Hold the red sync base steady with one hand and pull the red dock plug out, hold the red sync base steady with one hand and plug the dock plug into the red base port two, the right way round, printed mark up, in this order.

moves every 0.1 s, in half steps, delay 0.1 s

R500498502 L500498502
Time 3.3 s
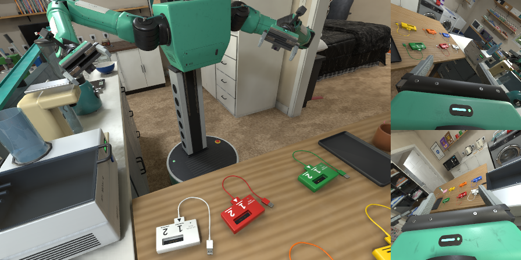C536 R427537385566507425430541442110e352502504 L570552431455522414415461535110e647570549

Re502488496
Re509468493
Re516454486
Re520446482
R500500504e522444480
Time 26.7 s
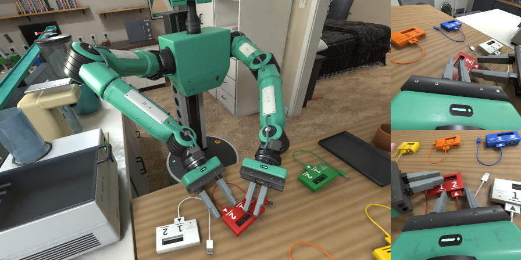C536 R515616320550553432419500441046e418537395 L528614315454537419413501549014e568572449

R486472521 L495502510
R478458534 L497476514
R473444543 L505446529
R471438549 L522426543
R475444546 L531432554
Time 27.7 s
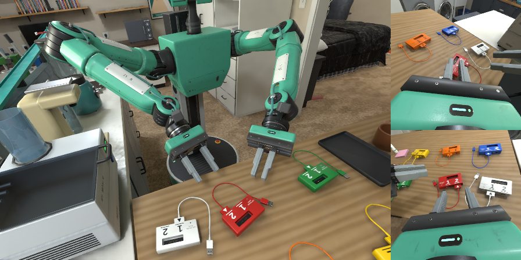C536 R504598334550553432419500441046e403523408 L534596329454541421413500550014e587545457

hold
hold
hold
hold
R500498504
R499496506 L500500502
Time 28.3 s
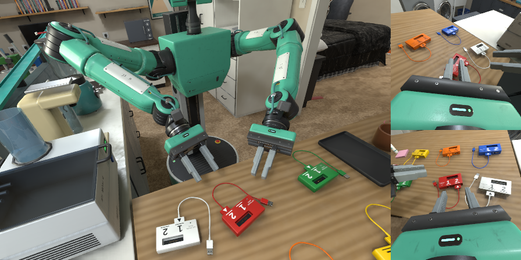C536 R504598334550554432419500441046e402523408 L534596329454541421414500550014e588545457

hold
hold
L502498502
hold
hold
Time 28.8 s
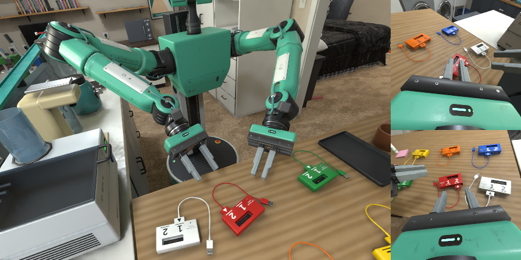C536 R504598335550553432419500441046e402523408 L534596329454541421414500550014e587545457

hold
hold
hold
hold
hold
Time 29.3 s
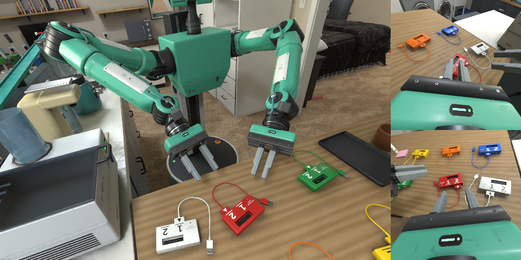C536 R504598335550553432419500441046e402523408 L534596329454541421414500550014e587545457

done
